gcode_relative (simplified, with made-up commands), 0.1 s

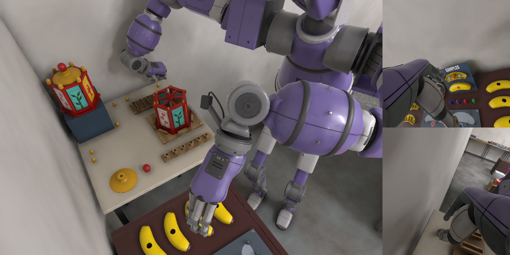R 120 -614 849, -13 -26 -96, -90 44 0, 10, tips 15 29 123, 16 65 124, 6 44 74, -10 41 66. L 605 -7 1115, 0 0 -100, -100 0 0, 96, tips 15 12 123, 21 -106 124, 4 -106 125, -13 -107 122. Base. Camera 812 148 1632, -50 -43 -75, -58 81 -8

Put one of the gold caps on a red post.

T1 G91 G1 X0.0 Y0.0 Z-0.7 A0.0 B0.0 C0.0 S16.0
